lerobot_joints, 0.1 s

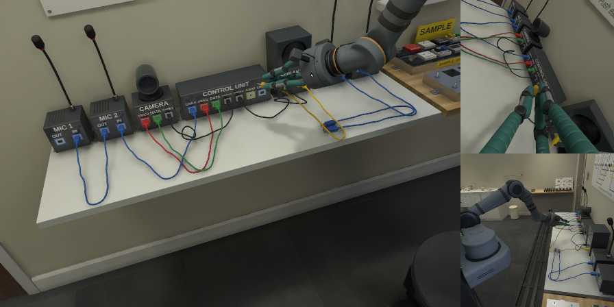R joints -90 99 61 94 17 -45 100, 711 35 922, 87 -20 -44, 43 -10 90, 14. Torso joints 764. Base. Camera 404 863 1389, 38 -68 -63, -91 -41 -11
{"j1.pos": -89.9, "j2.pos": 99.1, "j3.pos": 61.0, "j4.pos": 94.4, "j5.pos": 16.6, "j6.pos": -45.5, "j7.pos": 99.7, "grip.pos": 11, "t1.pos": 764.1, "forward.pos": 0.0, "left.pos": 0.0, "turn_left.pos": 0.0}

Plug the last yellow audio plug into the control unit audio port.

{"j1.pos": -90.0, "j2.pos": 99.1, "j3.pos": 61.0, "j4.pos": 94.5, "j5.pos": 16.7, "j6.pos": -45.6, "j7.pos": 99.6, "grip.pos": 0, "t1.pos": 764.1, "forward.pos": 5.5, "left.pos": 4.5, "turn_left.pos": 0.0}
